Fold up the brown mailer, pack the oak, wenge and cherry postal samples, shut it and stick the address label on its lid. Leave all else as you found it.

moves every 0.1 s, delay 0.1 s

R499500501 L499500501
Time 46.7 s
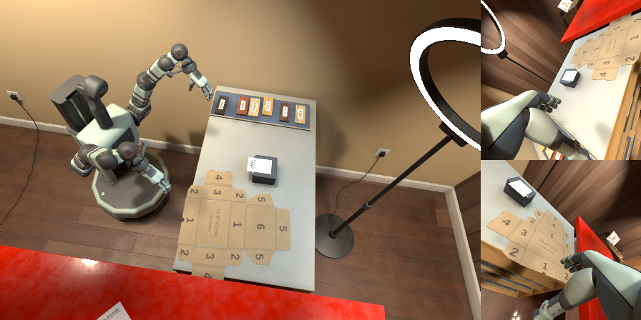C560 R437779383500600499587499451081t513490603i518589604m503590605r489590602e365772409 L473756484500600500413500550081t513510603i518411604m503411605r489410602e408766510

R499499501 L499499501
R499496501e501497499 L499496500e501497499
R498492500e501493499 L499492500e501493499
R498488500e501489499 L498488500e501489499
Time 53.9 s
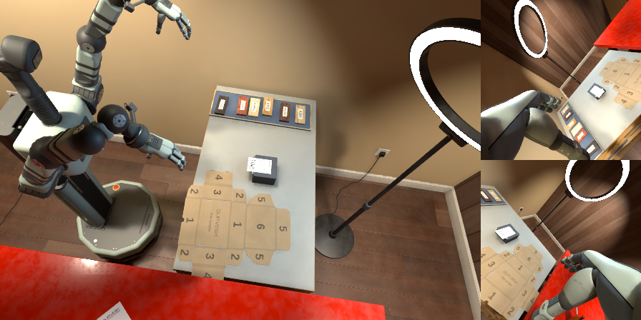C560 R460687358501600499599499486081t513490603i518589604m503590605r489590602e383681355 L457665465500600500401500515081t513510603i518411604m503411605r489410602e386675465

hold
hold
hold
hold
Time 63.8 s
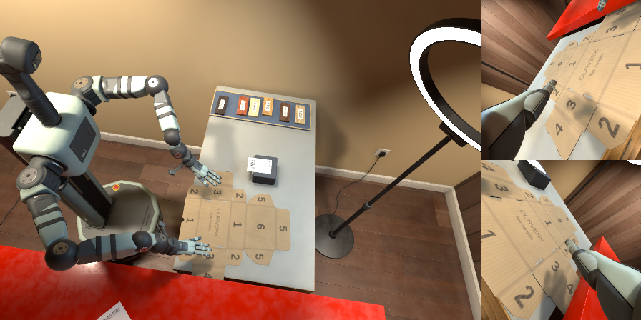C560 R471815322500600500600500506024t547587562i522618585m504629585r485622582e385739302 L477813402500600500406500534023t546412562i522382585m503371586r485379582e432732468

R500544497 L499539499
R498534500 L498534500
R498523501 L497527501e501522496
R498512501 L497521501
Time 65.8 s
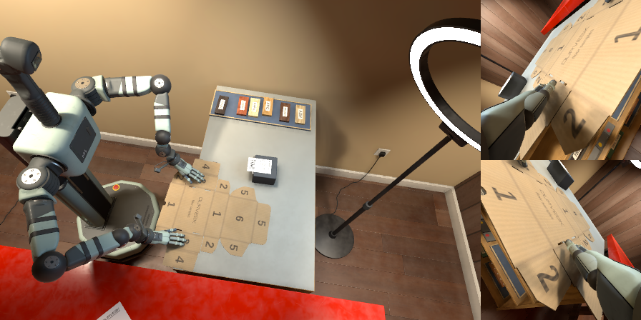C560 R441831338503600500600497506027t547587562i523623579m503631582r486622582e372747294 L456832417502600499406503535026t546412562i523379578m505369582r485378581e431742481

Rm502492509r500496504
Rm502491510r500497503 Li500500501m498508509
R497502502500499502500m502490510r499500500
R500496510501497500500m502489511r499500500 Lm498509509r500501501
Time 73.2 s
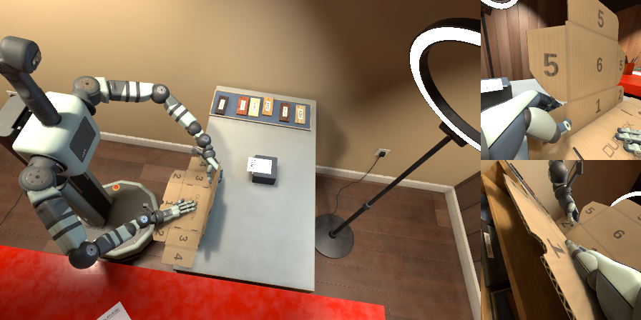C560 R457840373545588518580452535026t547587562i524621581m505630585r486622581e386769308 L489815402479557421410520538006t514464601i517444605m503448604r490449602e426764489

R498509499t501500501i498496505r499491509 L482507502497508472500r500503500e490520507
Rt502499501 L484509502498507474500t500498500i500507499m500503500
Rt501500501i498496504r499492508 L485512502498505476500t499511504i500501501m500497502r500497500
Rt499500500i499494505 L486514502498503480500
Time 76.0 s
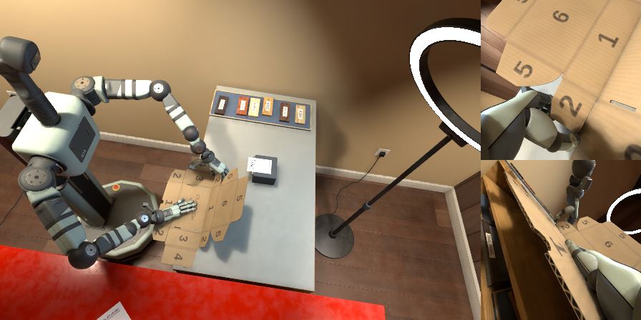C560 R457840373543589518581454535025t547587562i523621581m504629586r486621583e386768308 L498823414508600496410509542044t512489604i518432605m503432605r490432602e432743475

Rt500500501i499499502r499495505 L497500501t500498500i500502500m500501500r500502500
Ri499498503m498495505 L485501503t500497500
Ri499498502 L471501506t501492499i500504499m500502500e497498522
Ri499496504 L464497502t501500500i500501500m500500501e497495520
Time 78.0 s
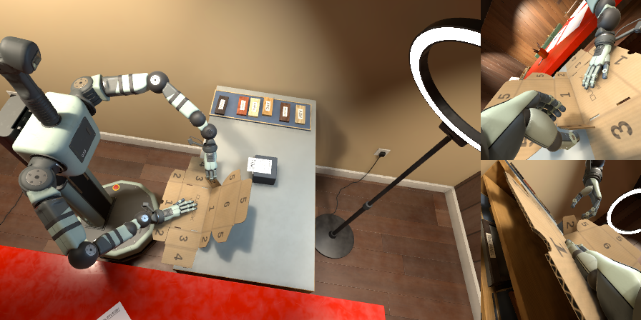C560 R457840373542589518581454535025t547587562i523620580m504629585r485622582e386768307 L487803408501599490492510599040t513487604i518434605m503434605r490434602e431733477

Ri500498503
Rt499500501i500498503
Ri499497504 L499500501500500500500
Ri499497505m499495505 L500501501500501500500
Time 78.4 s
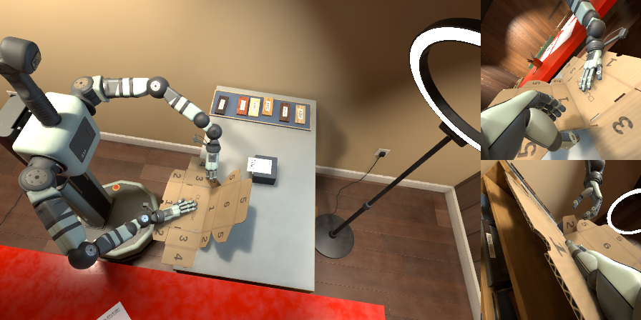C560 R457840373542589518581454535025t547587562i523620581m504629585r485622582e386768307 L488803407500599489502511599040t513487604i518434605m503434605r490434602e432735472

Ri500497504 L501504500497505500500
Ri500498503 L503508499495509501500t500499500i500502500m500501500r500502500
Rt500499501 L503514499495509501500t500495500i500505500m500504500r500505500
Rm499495506 L502517499495507500500m500504500
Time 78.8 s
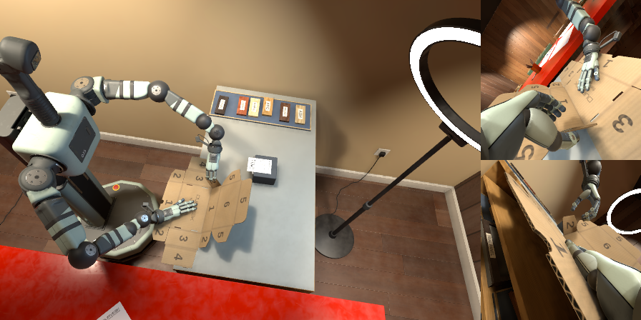C560 R457840373543589518581454535025t547587562i522621581m504629585r485622582e386768308 L488806407498599484512516598037t513485604i517436605m503436605r490436602e433741468

Ri500497504 L501522500497504500500t500499500i500501500m500500501
Ri500496504 L500523500t500494499i500503499m500501500r500505500
Rt499500501i499495505m499495505r499496504 L498515498502500500500t500498500i500503500m500503500r500503500
Ri499494506m499496504 L497505497503500500500t500497500i500504500m500505500r500505500
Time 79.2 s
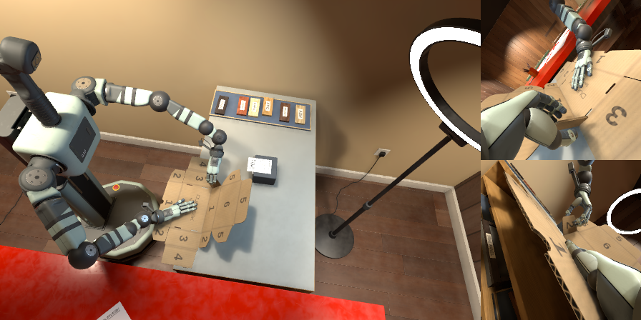C560 R457839373543589518581454535025t546587563i523620582m504629586r485621582e386768307 L488814406497598482515518597028t513480604i517440605m503438605r490441602e432749464

Rt499500501i499498502m499496504 L496499496504500499500t500498500m500505500r500505500
Rt500500501i500498501 L496499496505500499500t500497500i500504500m500505500r500505500
Ri500498501 L496499496505500499500t500497500i500504500m500505500r500505500
Ri500498501 L496499495504500500500t500497500i500504500m500505500r500505500
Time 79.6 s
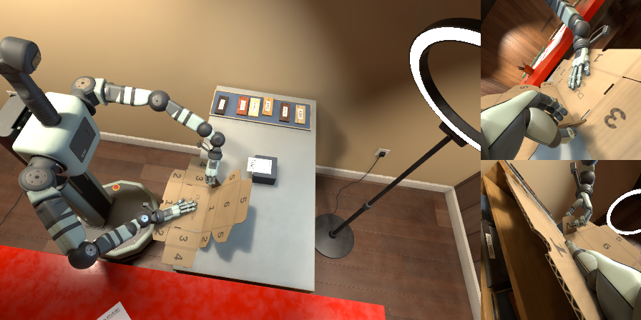C560 R457840373543589518581453535025t547587563i522620582m503629586r485621582e386768307 L487814405498599489516512598020t513478604i517445605m503445605r490447602e432745463

Rt501499500i500498501 L496500496504500500500t500497500i500504500m500505500r500505500
Rt501500500i500498500r500497503 L496500495504500499500t500496500i500504500m500505500r500505500
Rt500500501 L497500495504500499500i500504500m500505500r500505500
Ri500496502 L497500495504500500500t500496500i500504500m500505500r500505500
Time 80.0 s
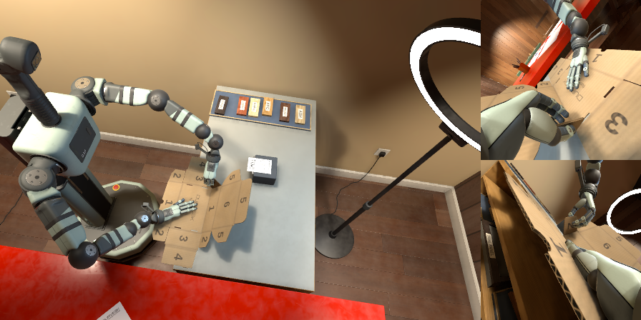C560 R457840373542589518581454535025t547587562i522621580m504629585r485622582e386768307 L485814403499600494516506599011t513474604i517450605m503451605r490453602e432743461

Ri500497501 Lt500496500i500504500m500505500r500504500
Rr500496504 L498501499501499500500t500501500i500505500m500505500
Rt500499501r500496505 L491507499501494500500i500505500m500505500r500501499
L484512497501489500500i500505500
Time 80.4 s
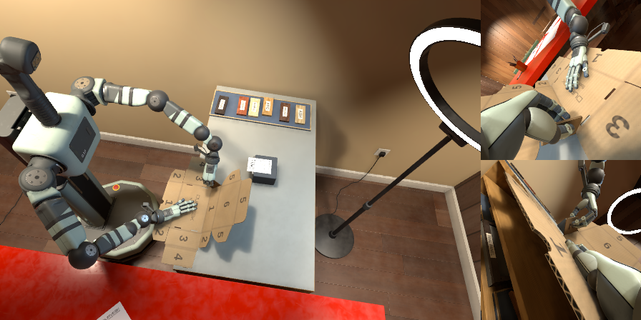C560 R457840373542589518581454535025t547587562i523620580m504629585r485622581e386768307 L484815401499600497513503599006t513474605i517455605m503457606r490456602e432741461

Ri500498503 L482516497501490500500t501491498i500502499m500501499r500501499
L485519498500494500500t502483496i500505497m501502498
Rt499500501r499496504 L490522499500497500500t502479492i499508495m501504497r500502499
Rt501499501i500498504m499495506 L495522500t502483493m501506496r500503499
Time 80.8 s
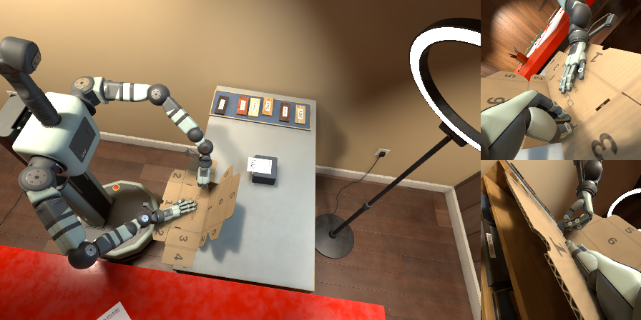C560 R457840373542589518581454535025t546587562i523620580m504629585r486622582e386768307 L478821400500600498503502600000t513470604i518458604m504457605r490456602e433740466

Rt500500501 L499516501t502484494i499508497m500507497r501504498
Ri499497504 Li500508496
Rt500499501m499496504 Lt501484494
Ri500497504m499496504 Li500508496r500502499
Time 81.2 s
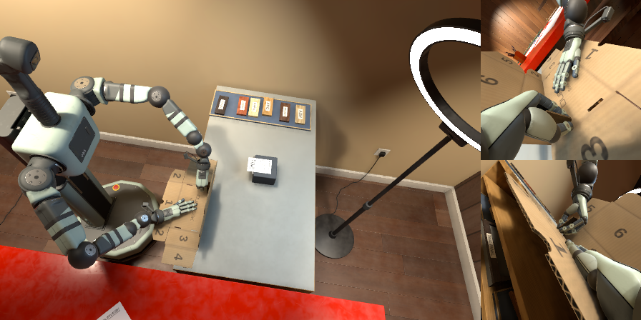C560 R456840373542589518581454535025t546588562i522620581m504629585r485622582e386768308 L477825400500600498502502600000t513469604i517459604m503458605r490457601e433743466

Rt501499501
Rt500499501m499495505 L502504503
L502505503
Rt500499501 L502506503
Rt503499501
Rm499495506
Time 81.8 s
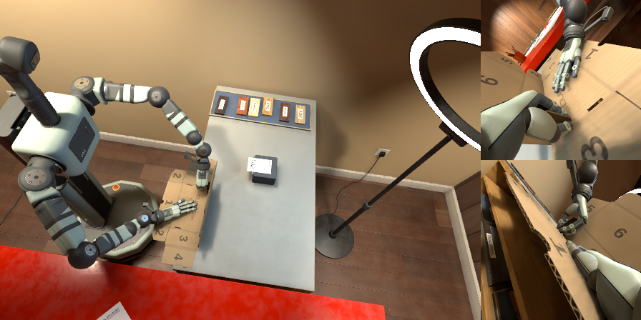C560 R456840373542589518581454536025t546587562i522621581m504629585r485622582e386768308 L477825400500600498502502600000t513469604i517458604m503458605r490457601e433743466

Rt502499501
hold
Rm499495505
Rm499496504 B500501500
B500510500
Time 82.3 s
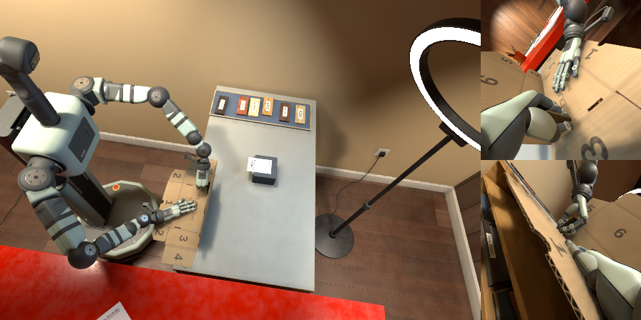C560 R456840373542589518581454535025t547587562i522621581m503629585r485622582e386768308 L477825400500600498502502600000t513469604i517458604m503458605r490457601e433743466

Rm499494505 B500524500
B500536500
Rr501496505 L502506511 B500538500
Rm500496505 B500530500
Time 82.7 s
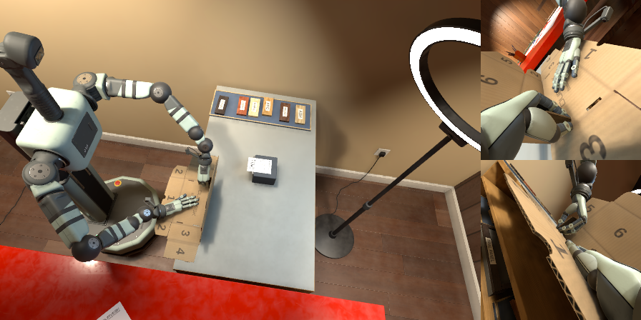C560 R459840385542589518582454535025t546588563i522621581m503629585r484622582e388768320 L479826412500600497503503600000t512469604i517458604m503458605r490456601e435743478

hold
Rm501495505r501497503
Rt502499501m501494506
hold
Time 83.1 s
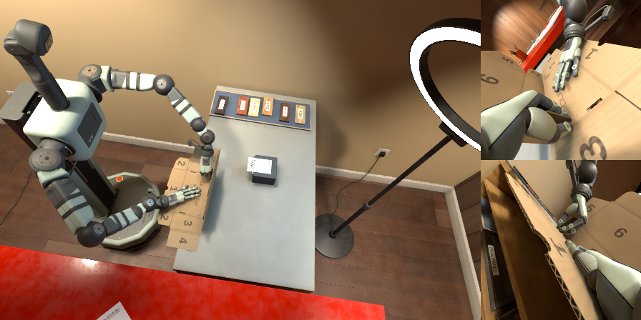C560 R459840390542589518582454535025t547587563i522621581m504629585r485622581e389768324 L480826417500600498502502600000t512470604i517459604m503459604r490457601e435743482

Rt501499501i500496504m500494507r500495505
Rt502499501m500493507
Rm500494507
hold
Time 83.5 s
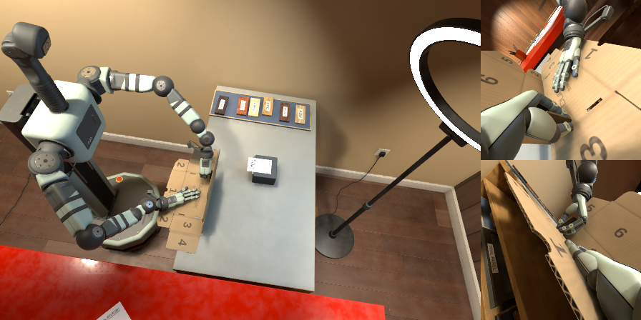C560 R459840388542589518582454535025t548587563i522620581m504629585r485622582e389768323 L479826415500600498502502600000t512470604i517459604m503459604r490457601e435743481

hold
R502500511500500500500t501499501 L502500511500500500500
R504500522t500499501 L504500521t501483493i500506497m501505498
R505501528 L506501528
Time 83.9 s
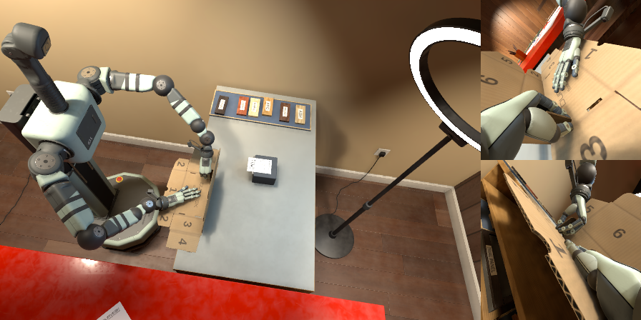C560 R461839392544588519581452534024t548586563i522618583m503627588r485620584e390769325 L480825419501600498502502600000t512470604i517459604m503458605r490457601e435742484

R503502528t499501499m500495505 L505501530
R502502528499501502500m501495504 L504501529500501500500
R502502527r501498502 L504501527
R503502526i501499501m501497503r501499501e511507517 L505501527
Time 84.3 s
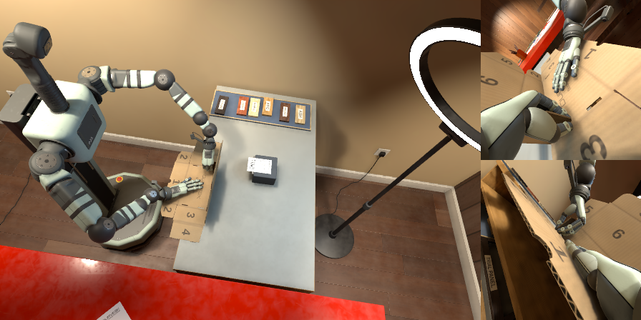C560 R463839404544588518581452533022t547587562i522618584m503626589r485619584e396771332 L483825430501600498504502600000t512469604i518459604m504458605r490456601e435741490

R503502524i501501500m501499502e510507516 L505501526
R501502516i501501499m502499501r502501500 L503501518500500501500
hold
Ri500499501r501500500
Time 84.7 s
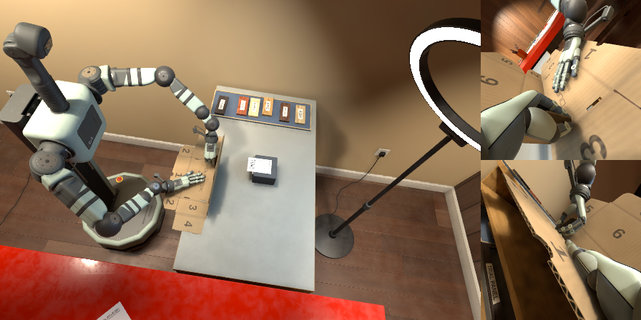C560 R464839410544588518582453533024t547587562i523619583m503627588r486621583e399774336 L484825437500600497504503600000t512469604i518459604m504458605r490456601e434741494

Ri500501499m502499501r500500499
Ri500501498r499501498
Rm501499501
Ri499501498m501499501r499502497 L499504501
Ri499502497m501500501 L499507501
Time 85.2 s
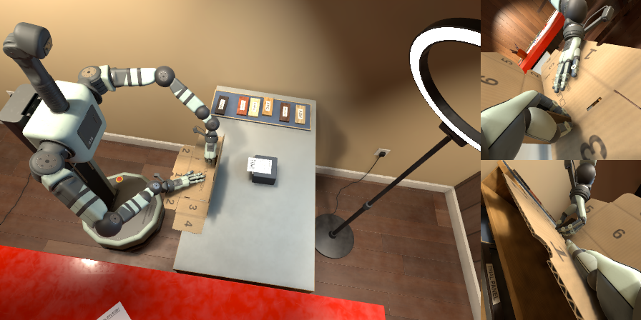C560 R464839410543588518582453533023t547587562i523619583m504627587r486620584e399773336 L484825437500600498504502600000t512469604i518459604m504458605r490456601e434741494

Rr499502497 L499509501
R499501500499500501500i500502497m501500500r499502497 L499512502
Ri501502496m500497503r500501496 L499513502
Ri501502496m500500499 L499515502t502482493r500501500
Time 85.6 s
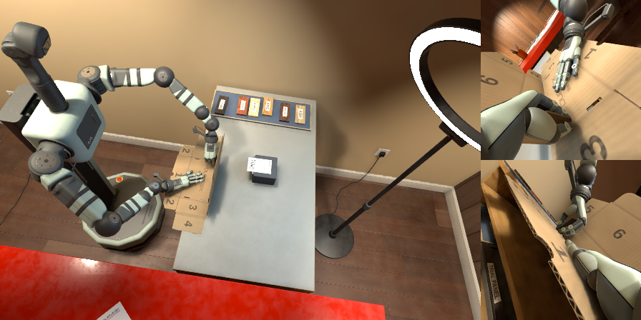C560 R463839410543589517582454534024t547587562i522620583m504628588r485621583e399773336 L484826436501600497504503600000t513469603i518459604m504458604r490457601e434742493

R501502500i501502496r500501498
Ri500501498m500501498r500500501
Rm500501498r500498503
Ri500501499m500501497r500499501
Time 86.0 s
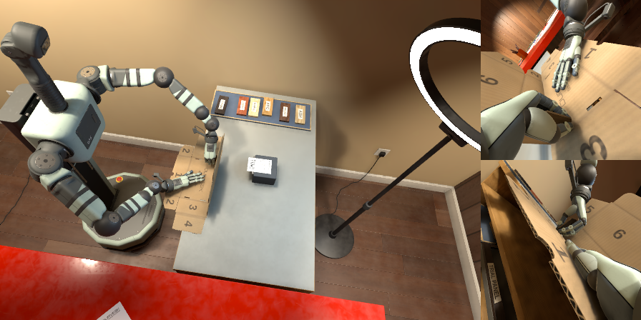C560 R463839410543589517582454534024t547587562i522620583m504628587r485621582e399773337 L484826436501600497503503600000t513470603i518459604m504459604r490456602e434742493

R500498500m500501497 L499515502
R495478500500500500500i500501498m500501497r500501499 L499516502
R488457500501500499500i501502497m500501496
R474449501502500496500m500499500e489484479
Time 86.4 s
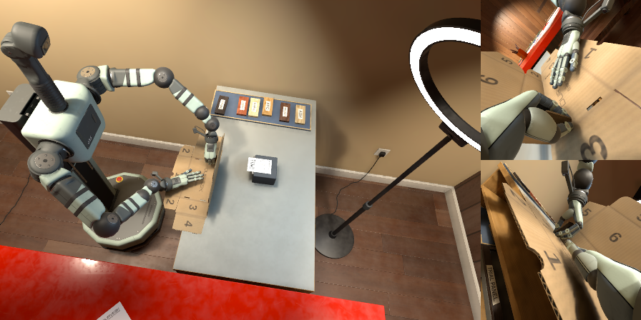C560 R462833411543588518582453534024t547587562i522620583m504627588r485621582e399771335 L484826436501600497503503600000t513469603i518459604m504459604r490456602e434742493

R462453503503500493500i500501498m500501499e484498482
R454456504504500492500e483510488
R456461503503500493500e485517494
R473476501502500495500m500500499
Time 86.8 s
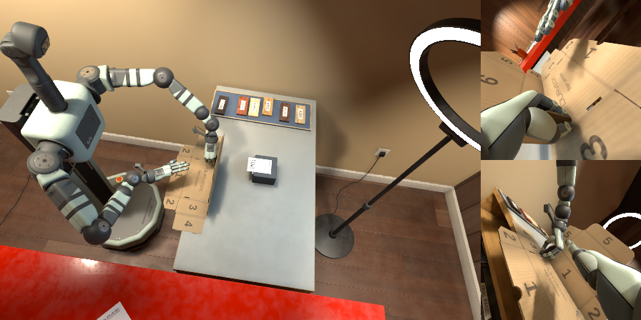C560 R443811412553582522576443532024t547587562i522619584m504629586r485622581e392771327 L484826436501600498503502600000t513470603i518459604m504459604r490456602e434742493

R492492500m500501498
R501500500
Rm500501498
hold
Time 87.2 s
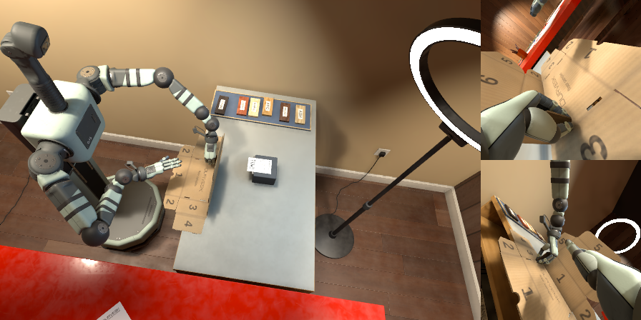C560 R440809412554581522575441531023t547587562i522619584m504628588r485622581e391772327 L484826436501600498503502600000t513469603i518459604m504459604r490456602e435742493

hold
R502501499
R503502499
R504503499
R503502499
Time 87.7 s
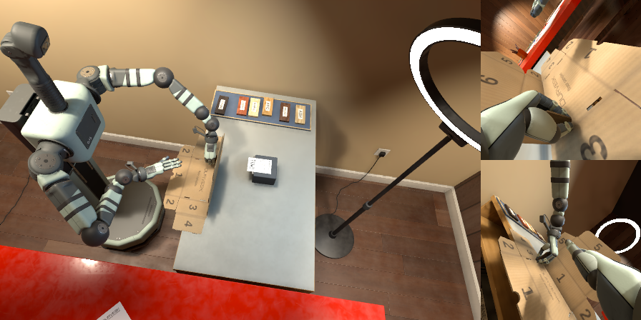C560 R440809412554581523575441531023t547587562i522619584m504627589r485622581e391772327 L484826436501600498503502600000t513470603i518459604m504459604r490456602e435742493

hold
hold
Ri500500499m500501499
Rt506496502i500497502
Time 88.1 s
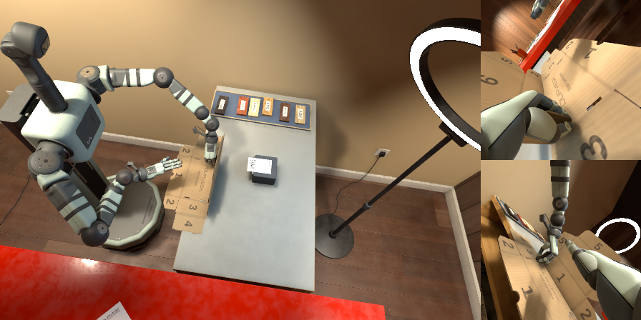C560 R441809412554581523575441531023t547587562i522618584m504627589r485622581e391772327 L484826436501600498503502600000t513469603i518459604m504459604r490456602e434742493

Rt518477514i498490509m500491507r501497504
Rt514452530i497481514m500478514r502488512
Rt490431538i497480513m500472514r503482514
Rt452424528i498484509m500476509r503476515
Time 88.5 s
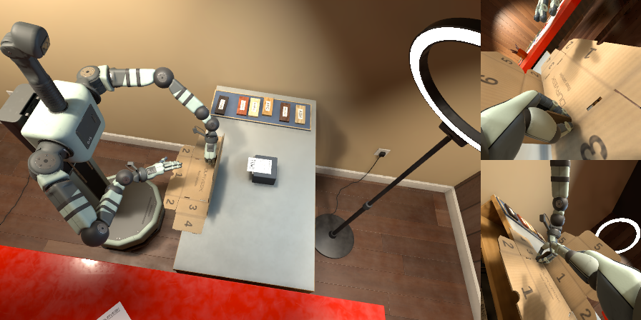C560 R441809412554581523575441531046t562544591i519597601m504606602r487610592e391772327 L484826436501600498503502600000t513469603i518459604m504459604r490456602e434742493

Rt456447513m500485504r502485508
Rt468471500m500491501r501487505
Rr501493502
Rt493496498
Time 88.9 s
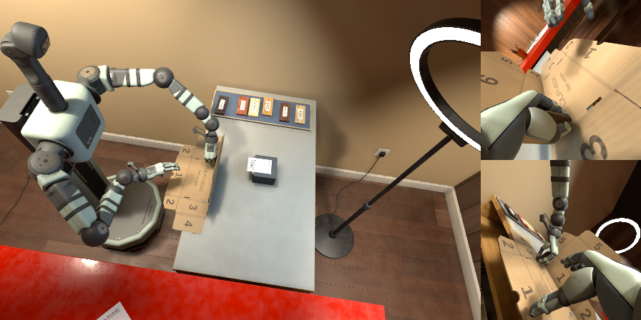C560 R441809412554581523575441531081t516491604i518589604m504590605r489591602e391772327 L484826436501600498503502600000t513469603i518459604m504459604r490456602e434742493

R500504500t497504500i500493501m500497500r500496501
R498511500501499499500t498508501i500490501m500494500r500493500
R496517500501497498500t500510501i500488501m500491500r500491500
R495519500501497497500t500511500i500490500m500490500r500490500
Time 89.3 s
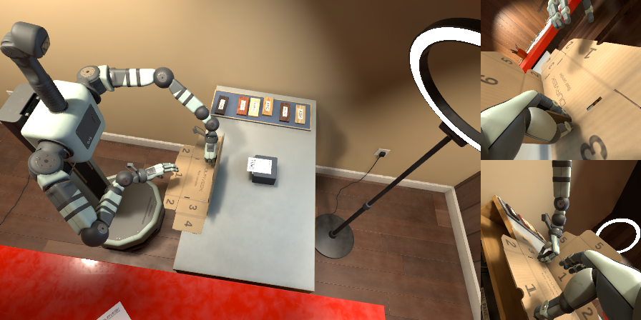C560 R440812412555580524574440532074t513496604i518581605m504585605r489585602e390773327 L484826436501600497503502600000t513469603i518459604m504459604r490456602e434742493

R495520500501497497500t500511500i500489500m499489500r500490500
R495520500502497497500t500506500i500495500m499489500r500489500
R496517500502497498500t500505500i500496500m500495500r500495500
R498509500t500504500m500495500r500495500
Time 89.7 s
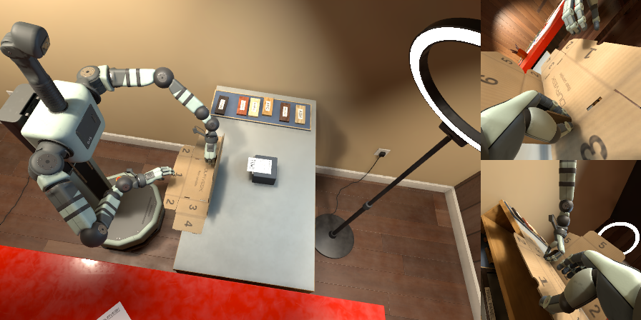C560 R437820412557577528569436534051t513507604i518570605m503572605r489572602e388778328 L484826436501600498503502600000t513470603i518459604m504459604r490456602e434742493

Rt500506500i500497500m500499500
R501501501t499500500i500499500r500499500
Rt500501500i500499500m500499500r500499500
R503504500m500498500r500499500
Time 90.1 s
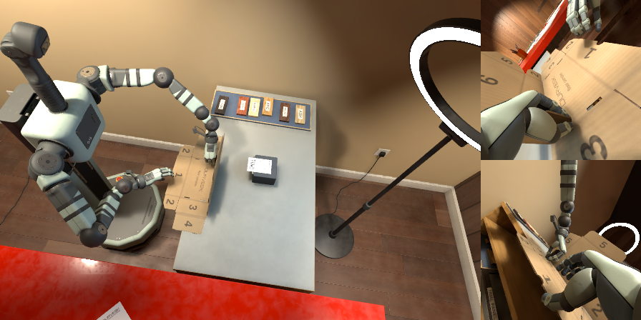C560 R437821412557577529569436534045t512511604i518568605m503570605r489569602e387779328 L484826436501600498503502600000t513469603i518459604m504459604r490456602e435742493

R506511500
R509517502
R513516502
R516511502
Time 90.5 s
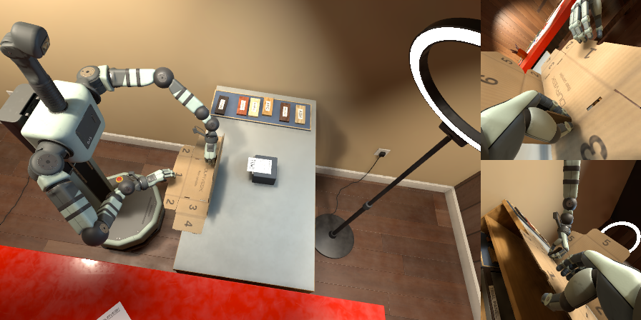C560 R439826412557577529569436534044t513511604i518567605m503568605r490568602e388780329 L484826436501600498503502600000t513469603i518459604m504459604r490456602e435742493

R519505502
R519498503499499501500
R515486502498498503500
R512477501497498506500e507474490
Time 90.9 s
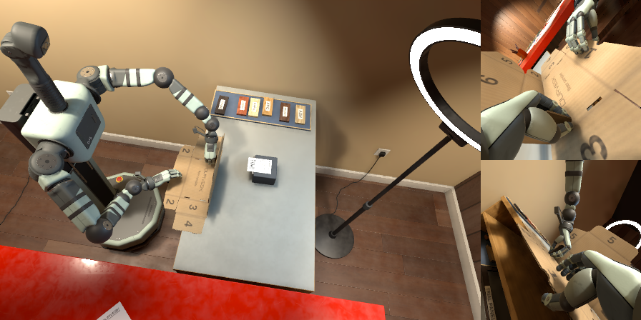C560 R446826413556577529569437535044t513511604i518567605m503568605r490568602e391778331 L484826436501600498503502600000t513469603i518459604m504459604r490456602e434742493

R513473501496499509500
R517474501494500511500
R523477500493500513500t498505500
R529481498492502514500t497508500e521445506
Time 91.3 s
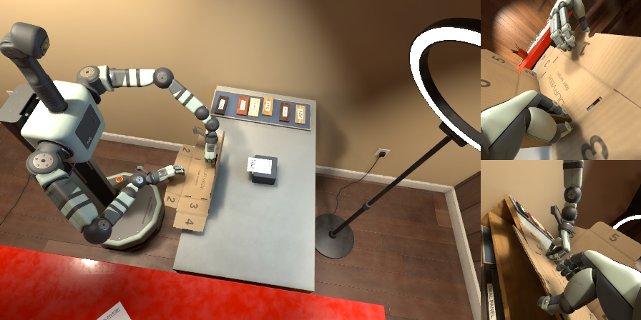C560 R451816414543588523577452541052t515504604i518567605m503568605r490568602e397759328 L485826436501600497503503600000t513470604i518460603m504459604r490457601e434743493

R533486495492504514500t497511500e523450516
R534492495493505512500t498512500
R534498495496506509500t498512500
R532503495498508504500
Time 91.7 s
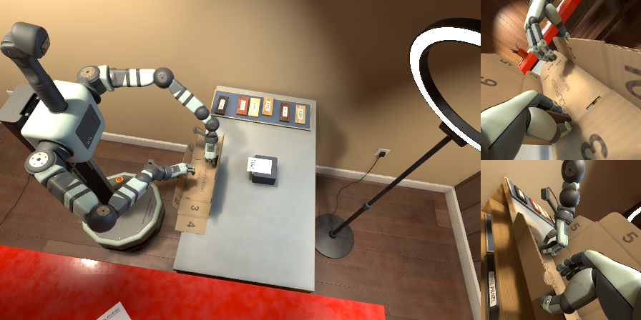C560 R462812412529595513586468540049t513507604i518567605m503568605r490568602e404746333 L485826436502600497503503600000t513469603i518459604m504459604r490457602e434742493

R529508494500508499500t498511500
R522510495501507496500t499510500
R512508497
R505504499
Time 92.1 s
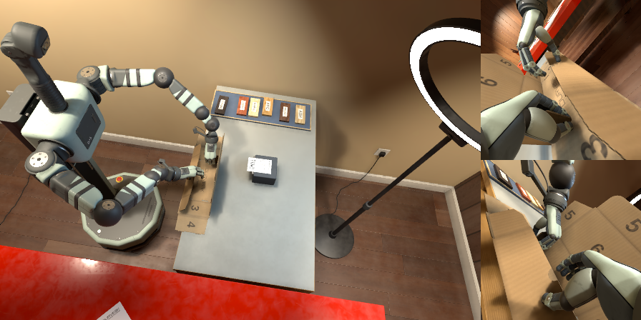C560 R472814409531594511589467530043t513512605i518567605m503568605r490568602e408746338 L485826436501600497503503600000t513469603i518459604m504459604r490457602e434742493

hold
hold
R491485499499500505500t499504499i500502500m500501500r500501500
R481469494497499510500t498500499i500505500m500505500r500505500
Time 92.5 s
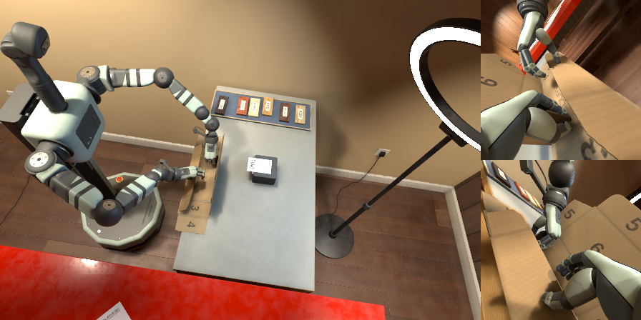C560 R470812409529595510590469530041t513515605i518568605m503568605r490568602e407744337 L485826436501600497503503600000t513469603i518459604m504459604r490457602e434742493

R482464481496502510500t498493500i500509500m500508500r500508500e490470488
R488473467497506508500t498488500i500509500m500509500r500509500
R496484453498507506500t500488500
R502493443498506505500t501492500
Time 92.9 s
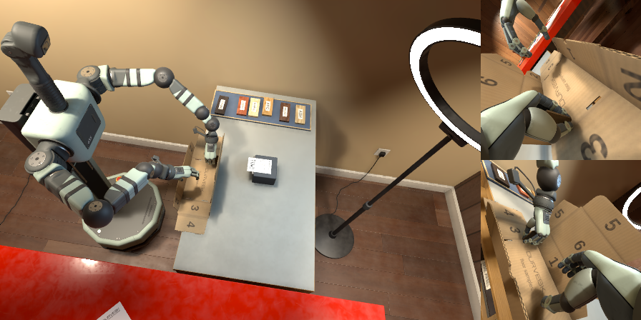C560 R464800396518598505595481526061t511504605i518577605m503577605r489578602e401734330 L485826436501600497503503600000t513469603i518459604m504458604r490457602e435742493

R506498439499506504500e471500471
R509501441499506504500e473505475
R516507445499504504500
R523514450499502504500t501500500
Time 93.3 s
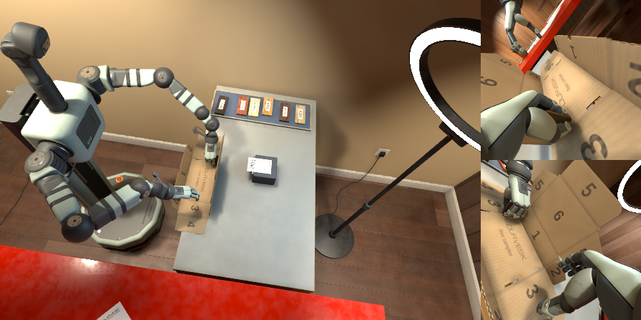C560 R468801371513599503597487518066t512500605i518578605m503578605r489579602e390735320 L485826436501600498503502600000t513469603i518459604m504459604r490457602e435742493

R528520456499501504500
R531524463499500503500
R533527480499502502500
R530529497499503501500
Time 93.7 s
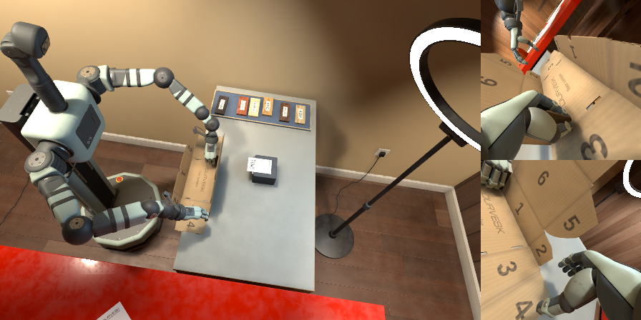C560 R480810355508600501598492517066t513500605i518578605m503578605r489579602e394739322 L485826436501600498503502600000t513469603i518459604m504459604r490457602e434742493

R522523518500502500500
R513515528
R505508522
hold
